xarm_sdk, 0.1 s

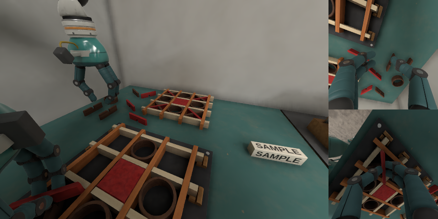R 248 193 876, 11 7 -99, 85 51 13, 1, tips 0 -9 144, 12 10 147, -12 9 146. L 471 248 922, 1 1 -100, -6 100 1, 33, tips 0 25 145, 12 -25 147, -12 -25 147. Base. Head 10 30. Camera 197 15 1059, 85 15 -50, 17 -99 0
right.set_servo_cartesian([248.2, 193.0, 876.0, 172.5, -0.1, 120.9])
right.set_gripper_position(7)
right.move_thumb(0.0, -8.7, 144.4)
right.move_index(11.5, 9.5, 146.5)
right.move_middle(-11.5, 9.4, 146.3)
left.set_servo_cartesian([471.1, 248.1, 921.7, 179.6, 0.5, -176.6])
left.set_gripper_position(224)
left.move_thumb(0.0, 25.4, 145.4)
left.move_index(11.5, -24.8, 146.6)
left.move_middle(-11.5, -25.0, 146.7)
base.move(0.0, 0.0, 0.0)
head.move(9.8, 30.1)

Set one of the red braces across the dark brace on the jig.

right.set_servo_cartesian([248.2, 193.0, 870.9, 172.5, -0.1, 120.9])
right.set_gripper_position(0)
right.move_thumb(0.0, 20.4, 125.4)
right.move_index(11.5, -17.4, 131.6)
right.move_middle(-11.5, -16.0, 132.0)
left.set_gripper_position(225)
left.move_thumb(0.0, 25.8, 145.4)
left.move_index(11.5, -25.3, 147.1)
left.move_middle(-11.5, -25.0, 146.5)
base.move(-0.3, -0.1, 0.0)
